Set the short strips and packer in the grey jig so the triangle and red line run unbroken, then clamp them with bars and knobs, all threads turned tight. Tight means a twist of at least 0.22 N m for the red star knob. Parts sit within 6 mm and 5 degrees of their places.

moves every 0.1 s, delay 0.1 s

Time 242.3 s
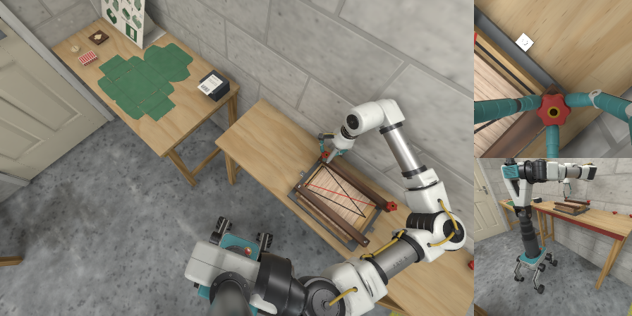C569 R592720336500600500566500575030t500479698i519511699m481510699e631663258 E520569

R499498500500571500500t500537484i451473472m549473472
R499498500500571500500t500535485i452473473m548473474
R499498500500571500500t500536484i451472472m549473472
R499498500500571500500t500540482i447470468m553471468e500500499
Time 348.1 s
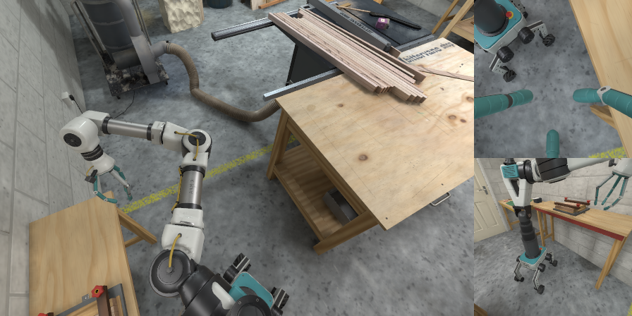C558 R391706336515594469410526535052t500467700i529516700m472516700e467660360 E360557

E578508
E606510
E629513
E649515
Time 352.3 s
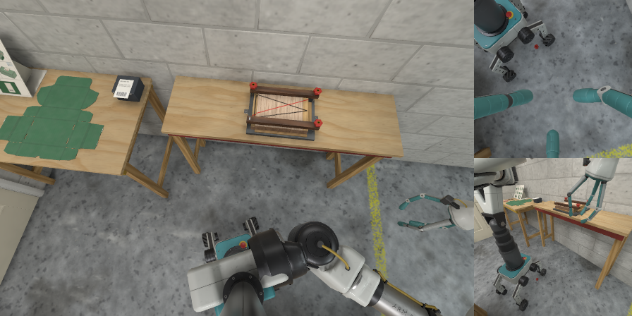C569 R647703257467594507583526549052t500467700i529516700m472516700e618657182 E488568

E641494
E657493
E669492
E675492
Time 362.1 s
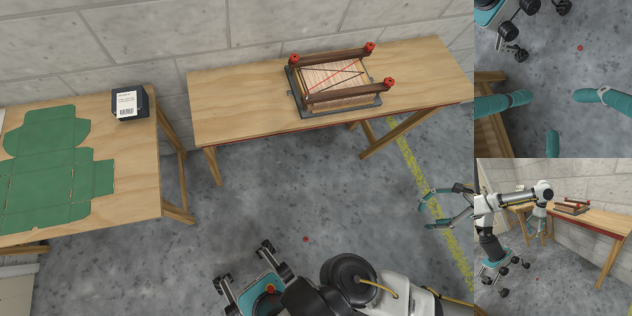C570 R660693265482594471563534570052t500467700i529516700m472516700e654635199 E466569

R496519504496500497500e491511518
R496519504495500497500e491511519
R495519505495500496500e491511520
R495519505495500496500e491511520
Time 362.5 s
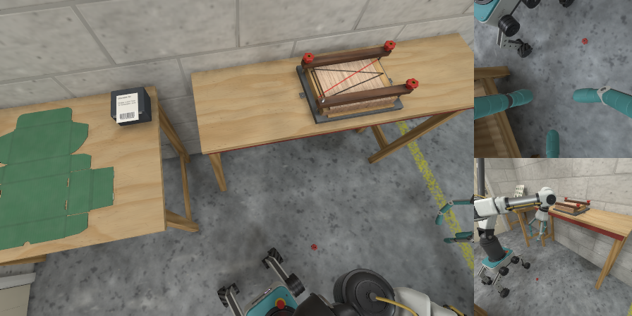C570 R667688256485593466564535568052t500467700i529516700m472516700e659626192 E466569

R496517504495500496500e490511519
R497514503496500497500e489511517
R498510502497500498500e491510514
R498506501e495507510
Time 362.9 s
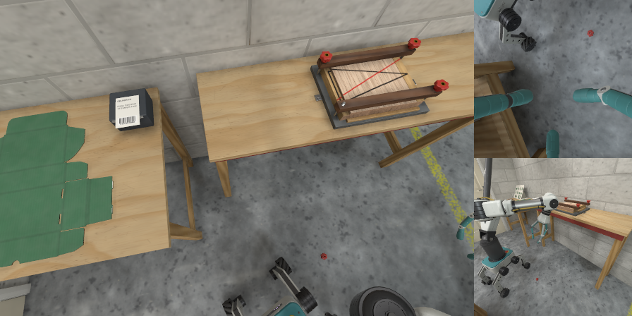C570 R675680243489591460566537566052t500467700i529516700m472516700e663615183 E466569

hold
hold
hold
hold
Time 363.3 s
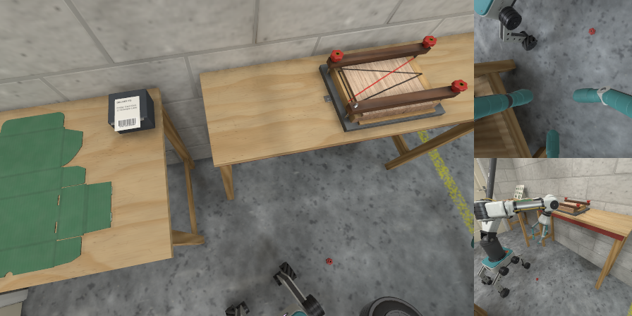C570 R677677240490591459566537566052t500467700i529516700m472516700e665612181 E466569

R500500500
R500503502500501498500
R501510507500503495500e502496512
R502520513499506492500e502492518
R503530519499509488500e502488526
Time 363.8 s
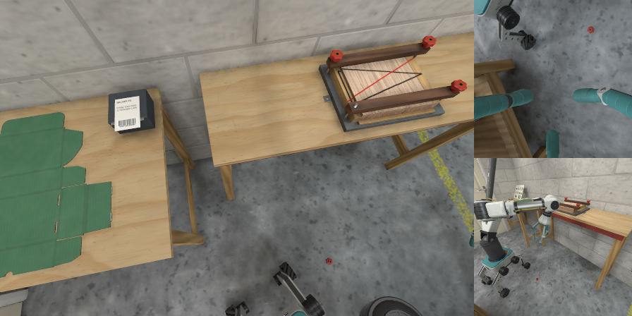C570 R678680242492591459569535564052t500467700i529516700m472516700e665610183 E466569

R504540523500512484500e502486532
R504550524501514481500e501484537
R504559521503516480500e500484541
R503567517504517479500e498485546
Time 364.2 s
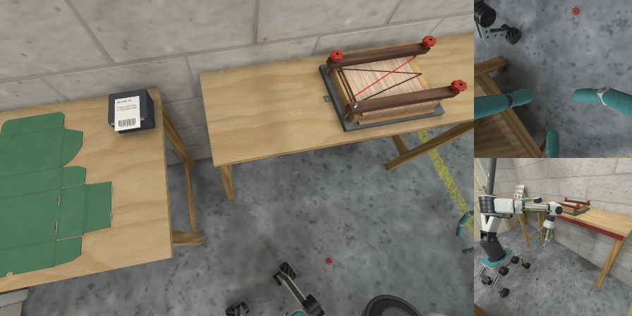C570 R680692249502591459581523554052t500467700i529516700m472516700e665606191 E466569

R503572510506518479500e497487549
R501575500507519480500e496490551
R500575489508520482500e496493551
R497573479509521484500e495497550
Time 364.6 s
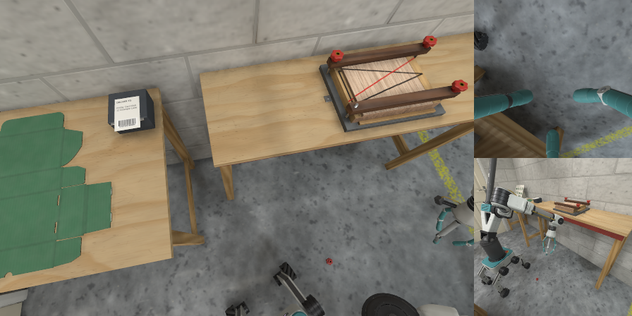C570 R682717253516590461593499536052t500467700i529516700m472516700e664600207 E466569

R495568470509522487500e495501548
R495561462509522489500e495506544
R494551457509521491500e495508540
R494542455508520492500e495509535
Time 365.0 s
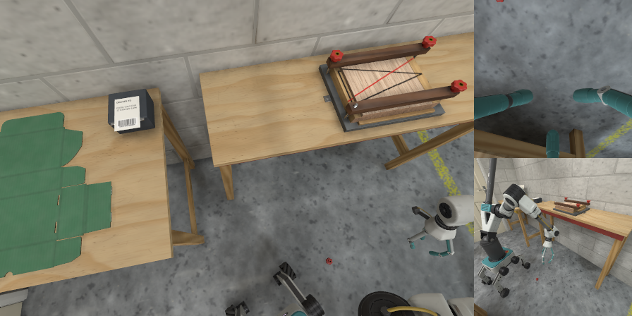C570 R681743244522590464597480509052t500467700i529516700m472516700e662599224 E466569

R493532457507518494500e496510531
R494524461505516495500e497511525
R495516468504513497500e498510519
R496510477503509498500
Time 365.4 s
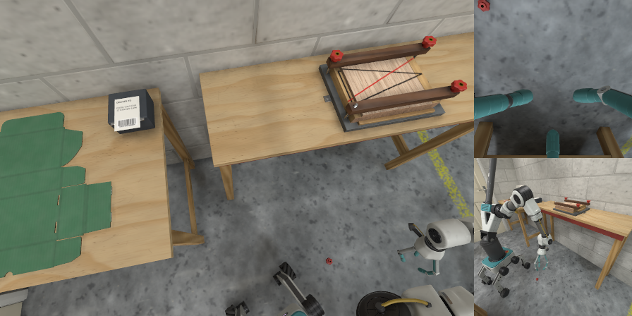C570 R679756230522591466595472486052t500467700i529516700m472516700e660601234 E466569

R497505486
hold
R500500498500501500500
R500499499
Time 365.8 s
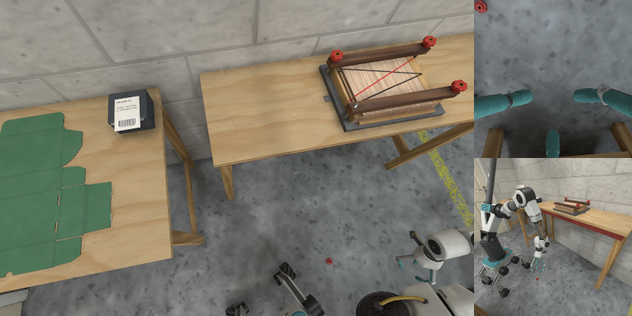C570 R678759224521592467593470477052t500467700i529516700m472516700e660603237 E466569

hold
hold
R499499500
R500501502500500499500
R500505505
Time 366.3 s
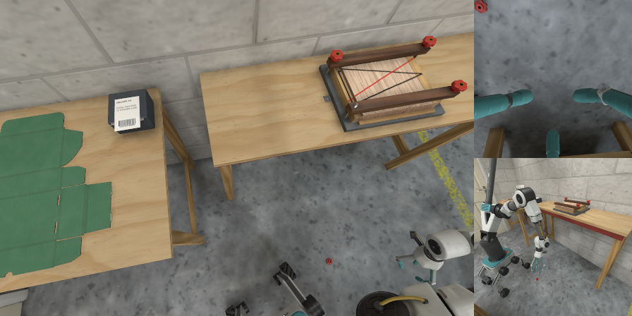C570 R678759224521592466593470477052t500467700i529516700m472516700e660603237 E466569

R500511509500500498500
R500518513500501497500
R498525517500501496500
R496533520500502495500
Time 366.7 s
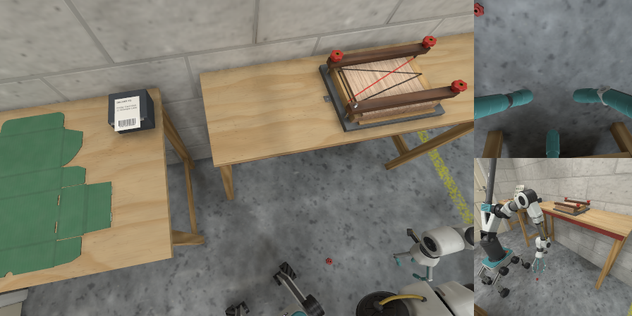C570 R679764227523591466592468476052t500467700i529516700m472516700e660609243 E466569

R492540522501503495500
R487547523502504494500e497553533
R482553523503506494500e494559533
R475559520504507495500e492565530
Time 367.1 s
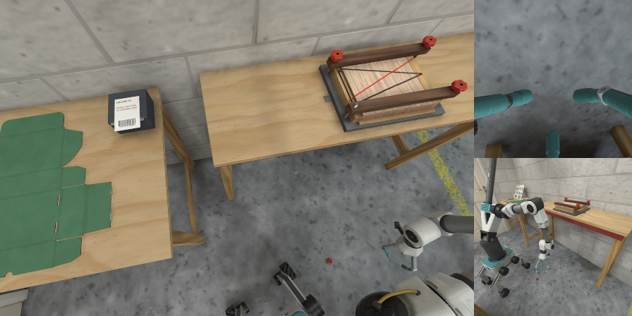C570 R677776234527590466589463473052t500467700i529516700m472516700e660621251 E466569

R470563515505509495500
R464566510505510496500
R459568504506512496500
R456567498506514496500e484574507
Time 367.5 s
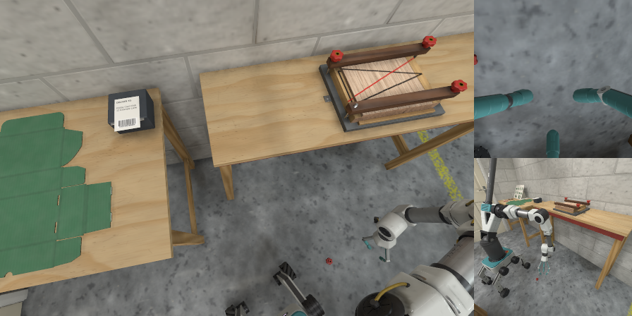C570 R665801241528590467582460461052t500467700i529516700m472516700e656650261 E466569

R454565492506516496500e484572499
R455561485506517496500e484569492
R456556480505517496500e484564488
R458549478505516497500e484557486
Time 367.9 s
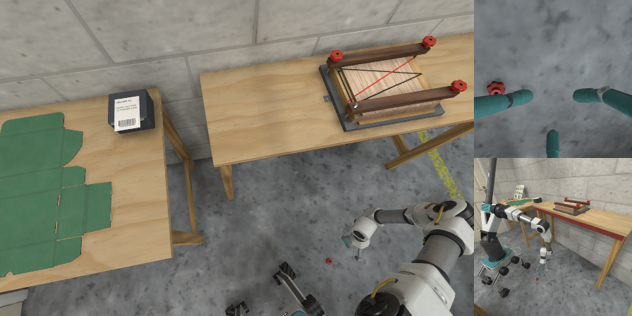C570 R651822239527591467573459445052t500467700i529516700m472516700e652668261 E466569

R462542477504516497500e485550484
R467535478504514497500e486542484
R473528480503512497500e487535485
R479521483502510498500e490527487
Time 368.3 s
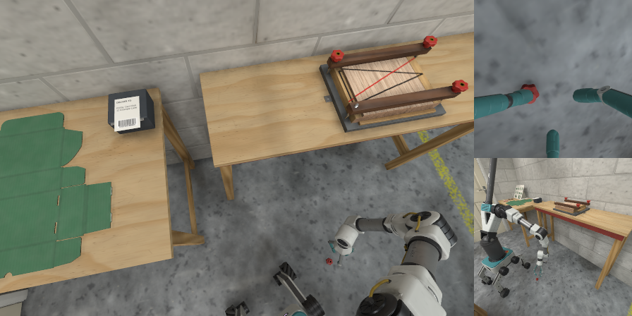C570 R638838231524591467559459430052t500467700i529516700m472516700e647686256 E466569

R486513488501507498500e493519490
R492507492501504499500
hold
hold
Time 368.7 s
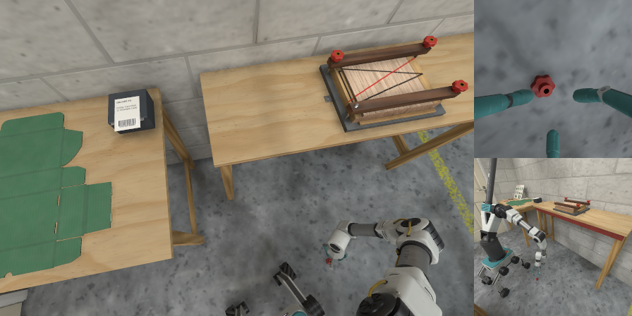C570 R632844226523591466551459424052t500467700i529516700m472516700e644693252 E466569

hold
R501507498t500502500i497498500m502499500
R503516497t500504499i494497499m506497499
R504523496t500518495i477487493m523487493
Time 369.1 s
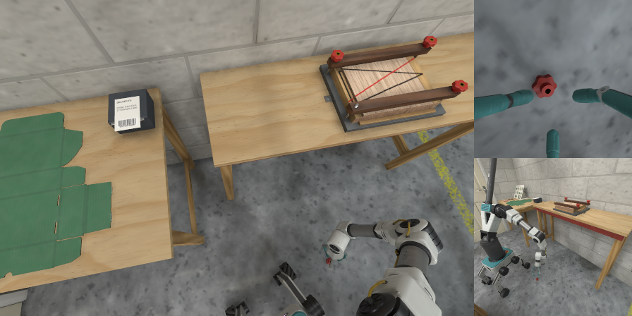C570 R632846226523591466550459424049t500468700i527516700m473515700e644694252 E466569

R504522496t500503500i498499500m502499500
R503515497t500511498i488493497m511493497
Rt500493503i510506503m489506503
hold
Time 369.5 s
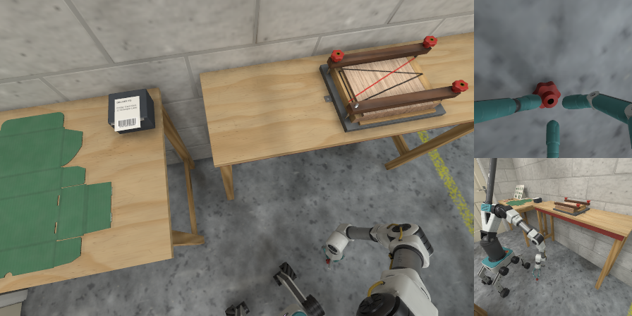C570 R633853224522591466550459424020t500481697i513508697m486508697e641700249 E466569

hold
Rt500498500m497502501
R500499499
R501503499
R501508498
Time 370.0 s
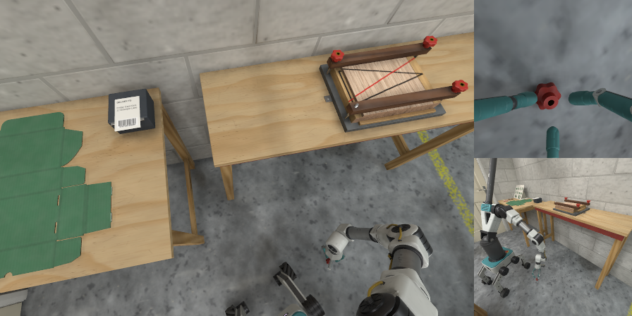C570 R633854224523591466551459424042t500472700i523514699m476514700e641700248 E466569

R501510498
R501509497
R501508498
R501507498
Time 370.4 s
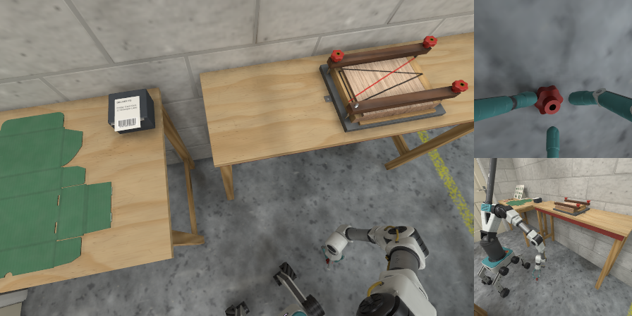C570 R634857224523591466550459424042t500472699i523514699m476514700e639703247 E466569

R500505499
hold
hold
hold
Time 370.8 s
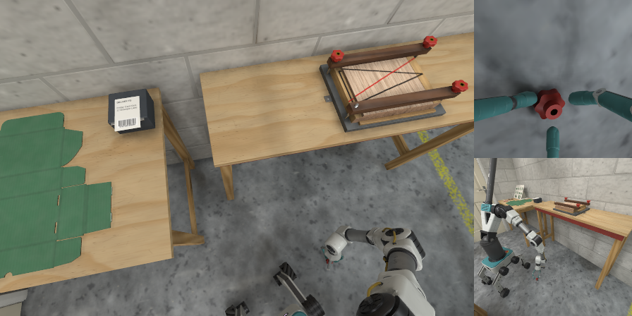C570 R634859223523591466551459424042t500472699i523514699m476514700e638705245 E466569

hold
hold
hold
R500499500
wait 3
Rt500515500i490494500m511494500
Rt500518498
Rt500519497
Rt500519496
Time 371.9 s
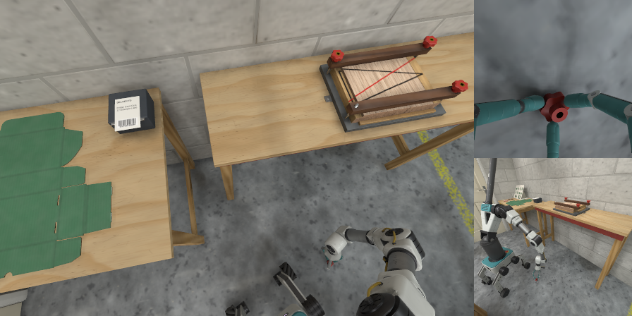C570 R634860224523591466551459424021t500486699i516509700m484509700e638705245 E466569

Rt500515497
hold
hold
hold
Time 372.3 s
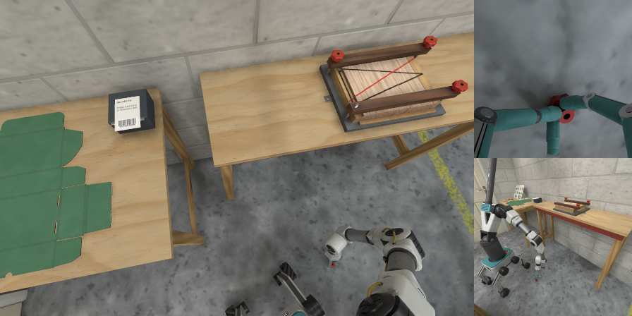C570 R634860224523591466551459424012t500506695i514508699m487508700e638705245 E466569

hold
Rt500482504i511507500m488507500
hold
Rt500483503i509505500
Rt500483501
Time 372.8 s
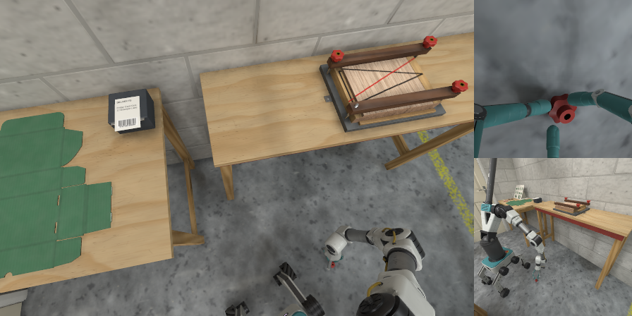C570 R634860224523591466551459424033t500487699i524514699m475514700e638705245 E466569

Rt500484501
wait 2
Rt500498500
Rt500497500
Rt500496500
hold
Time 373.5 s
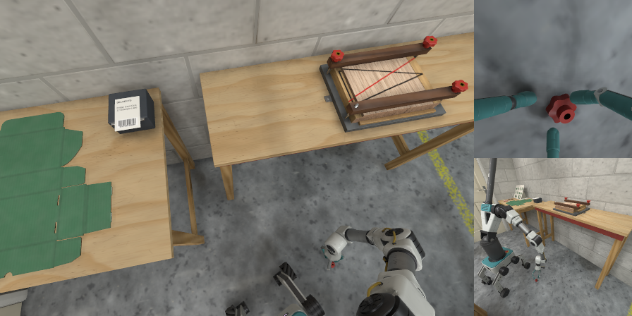C570 R634859224523591466550459424045t500471699i525514700m475515700e638705245 E466569

Rt500496501
hold
Rt500497502
R502498497500499500500t500498502
R504497494500498500500
R505498492500497500500
R506499490t500501499
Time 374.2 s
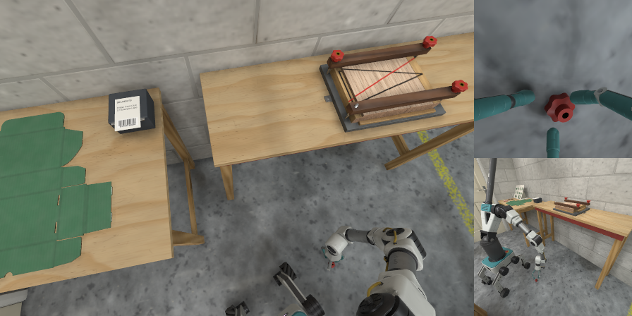C570 R635859223523592467552460425047t500469701i525514700m475515700e638705246 E466569

R505500491500497500500t500503497
R505501492
Rt500501500
hold
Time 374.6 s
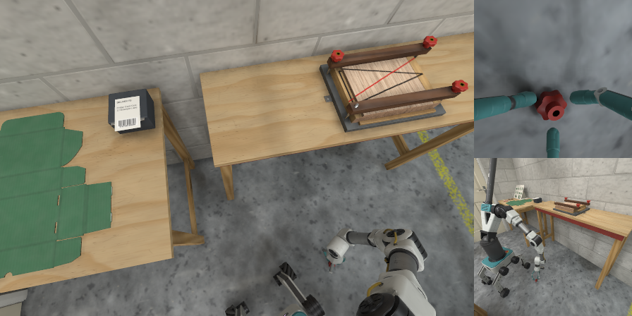C570 R637859220524592467554460426045t500472699i525514700m475515700e639705245 E466569

Rt500499501
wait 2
Ri488493500m512493500
hold
Rt500499501i491495500
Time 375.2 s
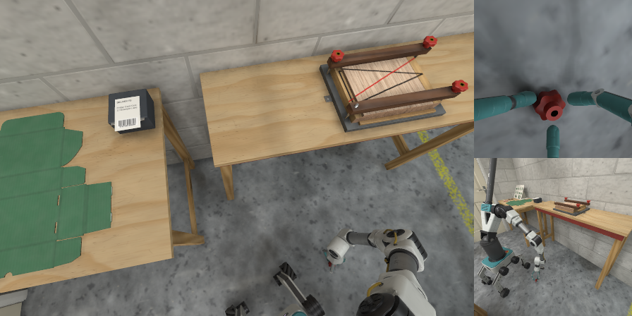C570 R637859220524592467554460426035t500471699i519511700m481511700e639705245 E466569

Rt500498501
hold
hold
Rt500497500
hold
Rt500497499
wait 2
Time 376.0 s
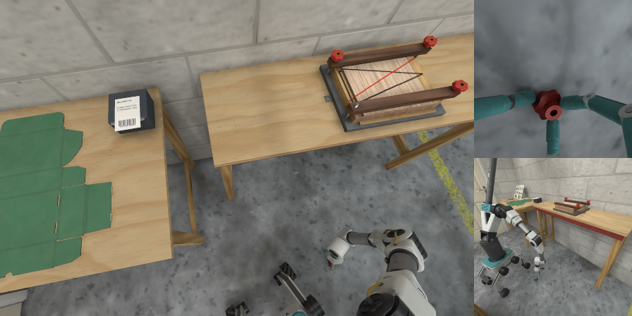C570 R637859220524592467554460426028t500470699i514508700m486508700e639705245 E466569

Rt500500501
Rt500502502
Rt500511501
Rt500514501
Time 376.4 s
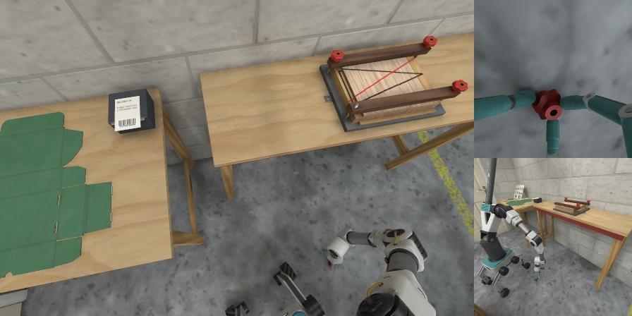C570 R637859220523592468554460426026t500474700i514508700m486508700e639705245 E466569

Rt500516499
Rt500517497m502497499
Rt500514495m504493497
Rt500509495i499498500m508488496
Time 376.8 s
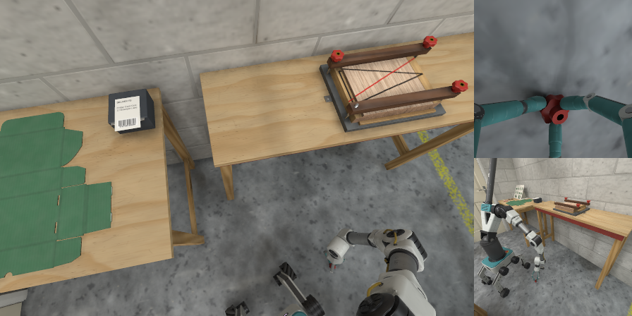C570 R637860220524592467554460426021t500486700i514509700m483513701e639705245 E466569

Rt500502495i499496499m511483494
Rt500489501i500499499m502498499
Rt500489503i500501500m497506502
Rt500493503m495508503
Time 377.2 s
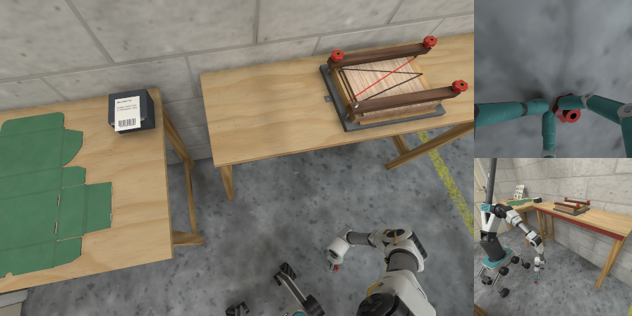C570 R637860220524592467554460426014t500483697i513507699m490503697e639705245 E466569

Rt500497502
Rm498502501
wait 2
R500492499t500496500i507504500m493504500
R500486499501499500500t500495500i508505500m492505500
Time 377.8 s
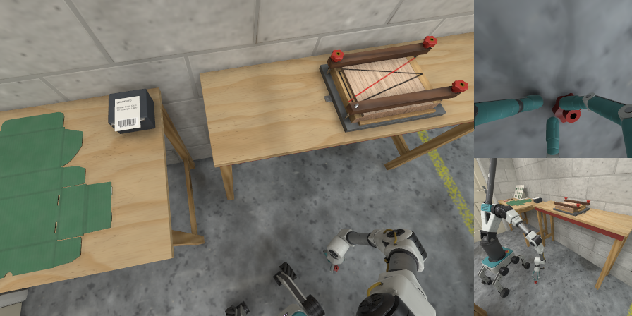C570 R637859220524592467554460426021t500480699i513508700m486507699e639705245 E466569

R503484496504498503500
R506487493508496507500t500499500
R510490490511495511500
R509493488513494513500
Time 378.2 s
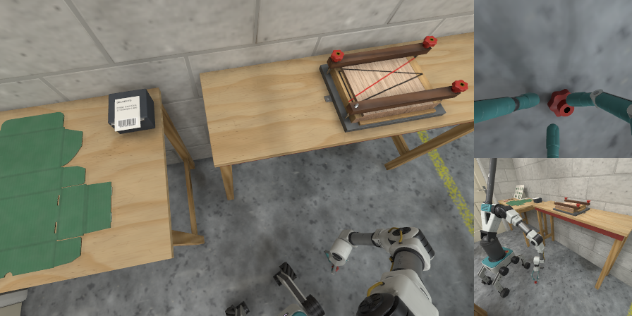C570 R638855219520594474558467426036t500475699i521512700m479512699e644698245 E466569

R509494487514494513500
R508495486514494513500
R507497488514494511500
R507499491512495509500e520495454
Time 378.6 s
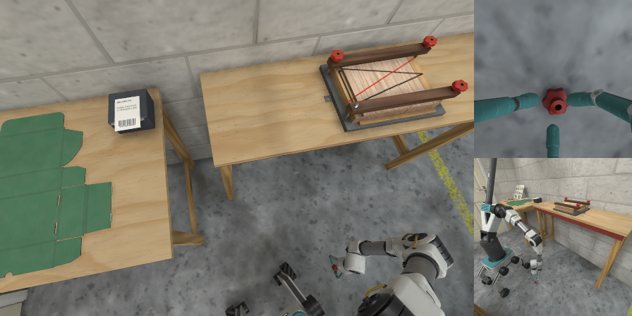C570 R640854216506599491567489427036t500476699i521512700m479512699e652694236 E466569

R506500495508496505500
hold
R501499500
hold
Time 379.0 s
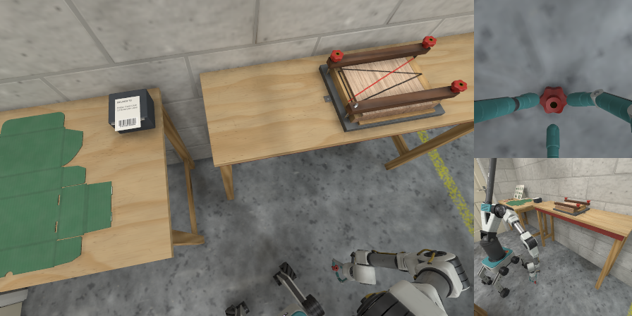C570 R641855215500600499570499429036t500476699i521512700m479512699e656693227 E466569

hold
R500503499
R500507499500501500500
R499510499
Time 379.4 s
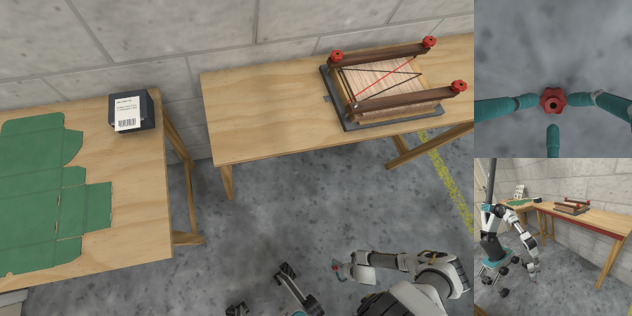C570 R642856215500600500570500429036t500476699i521512700m479512699e655694227 E466569

R499510500e493511495
Re495509496
R500502500501500500500
hold
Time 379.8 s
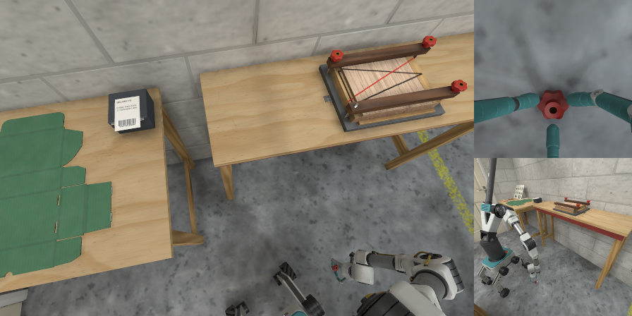C570 R641859215500600499570499429036t500476699i521512700m479512699e654697225 E466569

R500499499
hold
Rt500503500i498498500m502499500
Rt500505500i496497500m504498500
Rt500505500i496497500m504498500
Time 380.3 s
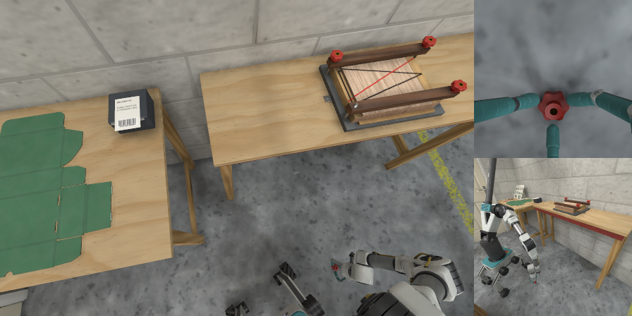C570 R641859216500600500570500429035t500476699i521512700m479512699e654697225 E466569

Rt500505500i496498500m504498500
Rt500505500i496498500m504498500
Rt500505500i496498500m504498500
Rt500505500i496498500m504498500
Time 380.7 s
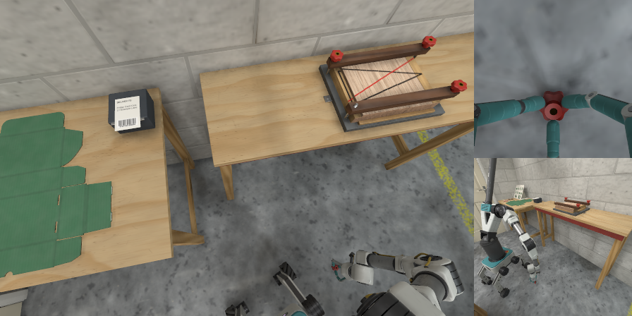C570 R641859216500600500570500429020t500485699i515508700m485509699e654697225 E466569

Rt500505500i496498500m504497500
Rt500501499i498499499m501499499
Rt500508496i489493495m511493495
Rt500516494i480488491m520488491
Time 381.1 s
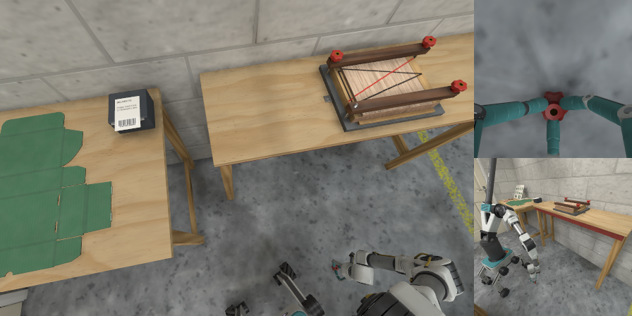C570 R641859216500600500570500429016t500487700i513508700m486508700e654697225 E466569

Rt500520492i475485488m526485488
Ri476486489
Rt500518493m526485488
hold
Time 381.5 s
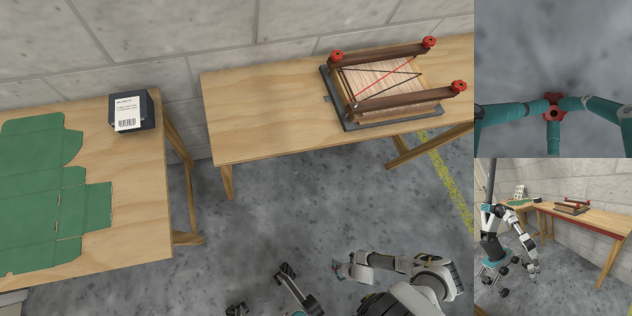C570 R641859216500600500570500429012t500489698i511506699m487508699e654697225 E466569

Ri476487489m526484488
hold
hold
hold
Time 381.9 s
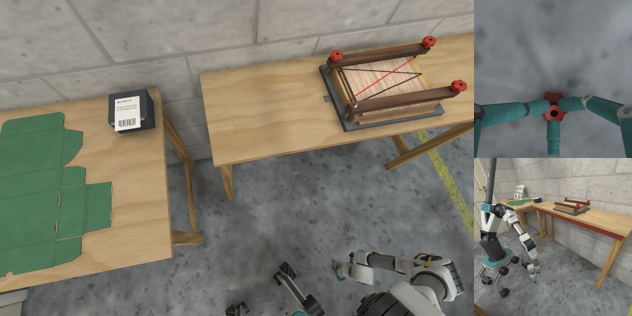C570 R641859216500600500570500429012t500489698i511506699m487508699e654697225 E466569

hold
R500498498
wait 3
Rt500493502i503502500m499500501
Rt500489503i504503500
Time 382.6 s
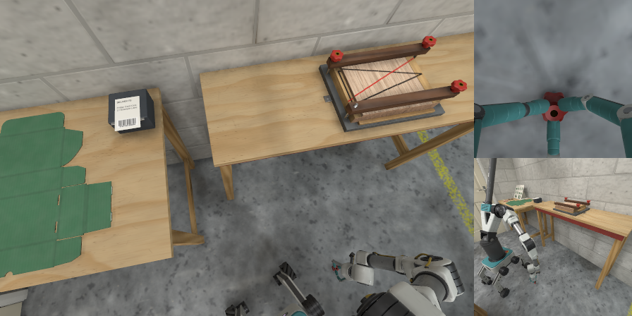C570 R641859215500600500570500429012t500489698i511506699m487508699e654697224 E466569

Rt500487503i506503500
Rt500495502
Rt500504499i499500500
Rt500507498i497499500
